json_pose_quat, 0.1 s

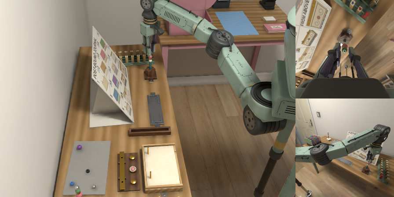R 748 -413 959, 0 0 -100, -57 -82 0, 23. Base. Camera 397 853 1760, 21 -73 -65, -96 -27 0
{"arm": {"position": [0.748, -0.413, 0.959], "rotation": [0.000, -0.954, 0.299, 0.001], "gripper": 0.023}, "base": [0.000, 0.000, 0.000]}

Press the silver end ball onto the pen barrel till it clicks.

{"arm": {"position": [0.747, -0.411, 0.977]}}
